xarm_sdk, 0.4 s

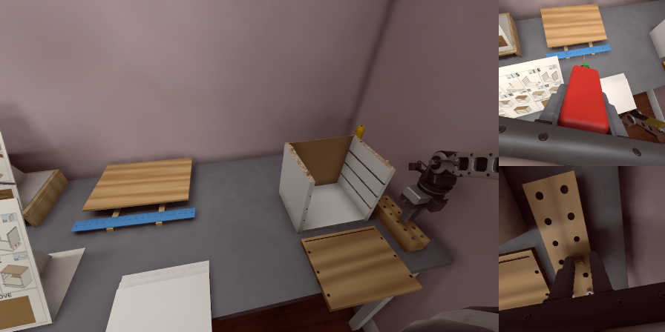R 286 -655 823, 1 1 -100, -23 -97 -1, 22. L 448 295 1213, 43 -37 -82, -65 -76 0, 42. Base. Head -25 39. Camera 118 -36 1354, 71 -33 -63, -42 -91 0
right.set_servo_cartesian([285.7, -654.9, 822.7, -179.6, -0.4, -13.4])
right.set_gripper_position(170)
left.set_servo_cartesian([447.7, 294.6, 1212.8, -180.0, -34.5, -40.3])
left.set_gripper_position(323)
base.move(0.0, 0.0, 0.0)
head.move(-25.0, 38.7)

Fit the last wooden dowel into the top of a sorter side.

right.set_servo_cartesian([286.0, -654.4, 818.6, -179.6, -0.5, -13.4])
left.set_servo_cartesian([447.3, 294.4, 1213.8, -180.0, -34.6, -40.3])
left.set_gripper_position(245)
head.move(-25.1, 38.7)
